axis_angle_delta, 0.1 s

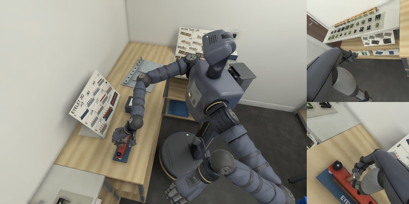R 574 121 119, 0 0 -100, 100 -9 0, 14, tips 14 32 124, 23 60 126, 7 61 125, -11 43 56, -22 42 51. L 328 442 316, 0 0 -100, -97 -26 0, 96, tips 15 12 123, 21 -106 124, 4 -106 125, -13 -107 122, -28 -104 102. Base. Camera 475 560 990, -13 -64 -76, -98 17 2

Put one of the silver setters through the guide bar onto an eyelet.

right position: 0.0 0.0 -0.6; gripper: 0.1; thumb: 0.3 2.2 -0.8; index: -0.2 -1.4 -0.5; middle: -0.1 -1.1 -0.5; ring: 0.0 0.0 0.0; little: 0.0 0.0 0.0
left position: 0.0 0.0 0.0
base: 0.0 0.0 0.0
